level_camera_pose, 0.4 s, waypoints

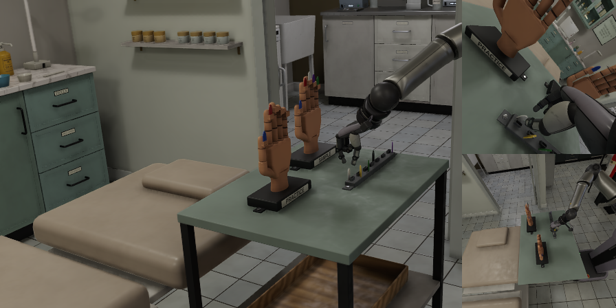R 264 538 1499, 0 100 0, -74 0 68, 7, tips 13 25 105, 13 53 106, 5 37 63, -8 34 55. Base. Camera 1468, -3 31 95, 100 8 0
R566635625500600500426500568007t500500500i500500500m500500500r500500500 B500500500

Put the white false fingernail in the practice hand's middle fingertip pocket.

R566641625500600500426500568006m500499499r500500499
